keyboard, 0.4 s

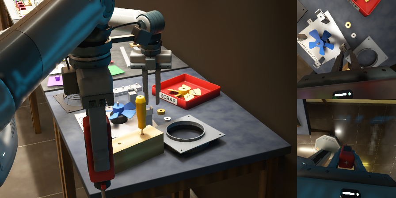R -96 420 685, 1 100 0, 23 0 -97, 42. L -10 668 1425, -1 100 0, 100 1 -5, 24. Base. Camera 777, -1 42 91, 100 3 0

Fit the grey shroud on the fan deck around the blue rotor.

R> x10 L> d80 f19 s40 q2
